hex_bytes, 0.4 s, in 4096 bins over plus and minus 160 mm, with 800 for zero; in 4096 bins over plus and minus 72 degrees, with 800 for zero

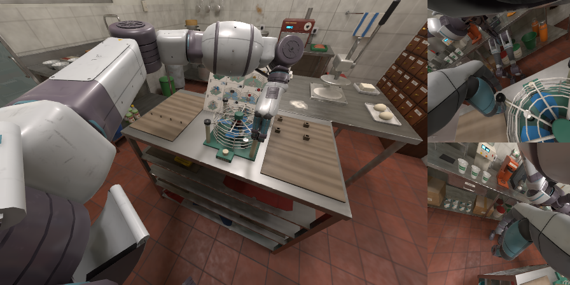R 637 209 -64, 0 100 0, -76 0 -64, 36, tips 21 30 153, 30 86 155, 6 86 155. L 164 342 404, 0 100 0, 32 0 95, 35, tips 22 -30 154, 30 -85 155, 6 -86 154. Base. Head 45 45. Camera 493, 0 70 71, 100 0 0

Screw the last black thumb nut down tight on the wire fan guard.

800800800800800800B3680080080080080080080080080094289F5B27FD7FE719B4F800800800800800800800800800800800800800800
